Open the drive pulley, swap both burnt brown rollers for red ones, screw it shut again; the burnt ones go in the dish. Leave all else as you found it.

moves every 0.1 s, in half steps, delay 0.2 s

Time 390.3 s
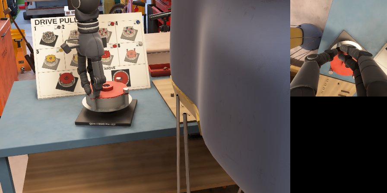C525 R460607492500600500450500587002t500486677i515513678m485508678e527435509

R504500493502570500500i500496499
R502500492502580500500
R500500490502590500500t500503499
R500502490502600500500t500503499i500497499m500499500
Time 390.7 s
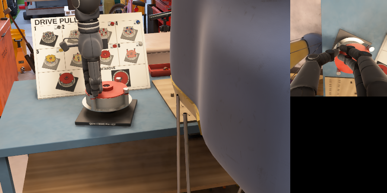C525 R460607492500600500484500599000t500491676i515511678m485507677e533445520

R498502489500604500500t500503498i500496498m500498499
R498502489500604500500t500504498i500495498m500497499
R496502489500604500500e510550522
R496502491502604498500t500505498i500494498m500497499
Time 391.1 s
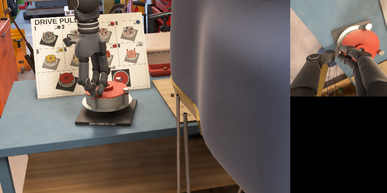C525 R460607490500600500551500586000t500492675i515511678m485507677e538454527

R496502491502606498500t500506497m500497498
R493502493500606500500t500507497i500493497m500496498
R493502494500604500500i500492497
R495502495500604500500t500508496m500496498e507548514
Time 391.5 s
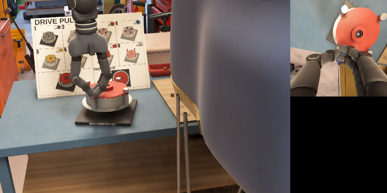C525 R459607489500600501596500526000t500492675i515511678m485506676e540464531

R495502495502604500500
R495502497502600500500t500510495i500491496m500495498e504538509
R494502499500596500500e505526507
R496502499500592500500
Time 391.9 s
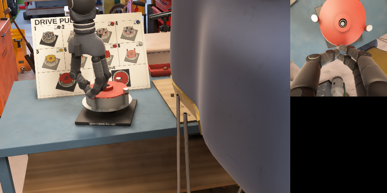C525 R457607490500600501588500452000t500492675i515510678m485505676e542473534

R496502499500594500500
R498502502500600500500
R498502502500604500500e514544513
R500502502502604500500
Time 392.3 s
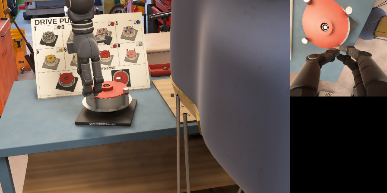C525 R456607491500600501537500407000t500492675i515510677m485504676e543480536

R502502500502604500500
R502502500502602500500
R504502501500600500500e513538509
R504502499500600502500
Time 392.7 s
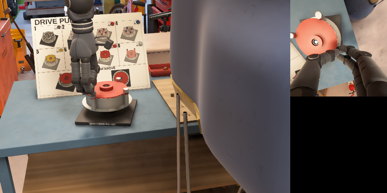C525 R456607492500600501463501407000t500492675i515510677m485504676e546488538

R506502499502600500500
R507502497502598500500
R505502497500594500500e507528504
R505502495500592500500e502494502
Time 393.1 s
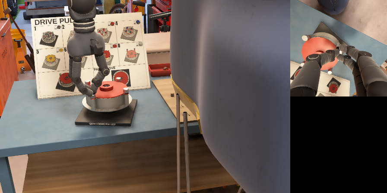C525 R457607493500600501411500455000t500492675i515511677m485504676e549495540

R507500495500592500500e504490503
R507500493502596500500
R506502493502584500500
R501502494500548500500
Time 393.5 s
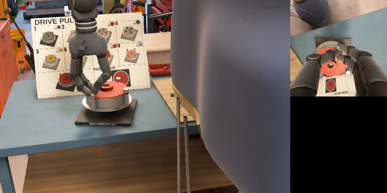C525 R458607494500600500402500522000t500492675i515511678m485504676e550496541

hold
hold
R499500496500498500500e496484499
R498498498500492500500t500507497i500492497m500498499e494464499
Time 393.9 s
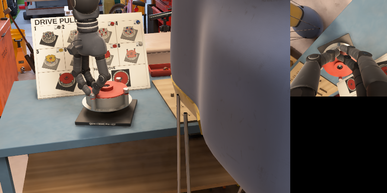C525 R459607493500600500418500558000t500493675i515512678m485504676e551500541

R496498497500472500500t500500499i500496499m500503501e490466498
R496498497500452500500t500494501i500501500m500508502
R495498497500428500500t500493502m500508502
R494498499500410500500
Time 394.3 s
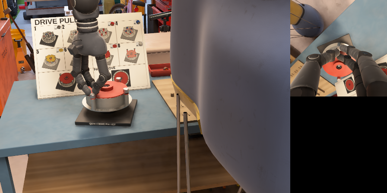C525 R459607493500600500413500550000t500492675i515511678m485505676e550494541

R492496498500402500500
R493496496498400500500
R493498494498398498500e486464491
R493498494500398500500e484462489
